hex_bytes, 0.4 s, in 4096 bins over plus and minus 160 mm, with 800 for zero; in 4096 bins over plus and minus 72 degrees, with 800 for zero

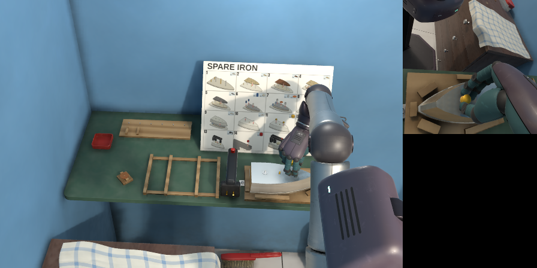R 287 1093 1035, 1 100 1, -61 1 -79, 10, tips 16 33 125, 25 57 126, 6 58 126, -10 43 56, -22 42 51. Base. Camera 2014, 0 67 74, 100 0 0

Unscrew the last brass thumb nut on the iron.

80580A7FB7FD7F97EFAD07FB76F8037F88BE7FA8008B57F78067F982C7FB7F381B800800800
